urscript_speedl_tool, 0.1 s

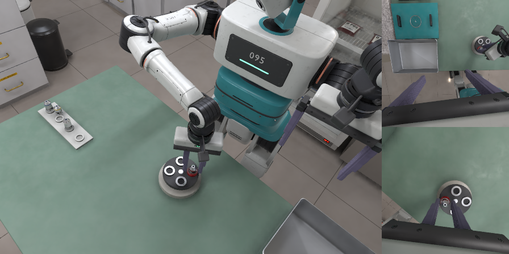R 80 746 437, 0 100 0, -99 0 10, 36. L 320 491 333, 0 100 0, -81 0 59, 128. Base. Camera 824, 8 78 62, 100 -10 0

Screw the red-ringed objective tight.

speedl(in_tool([0.000, 0.000, 0.000, -0.01, 0.00, -0.02]), a=5) # right
rq_move(255) # right
speedl(in_tool([0.000, 0.000, 0.000, 0.00, 0.00, 0.00]), a=5) # left
rq_move(0) # left
set_base([0.000, 0.000, 0.00])
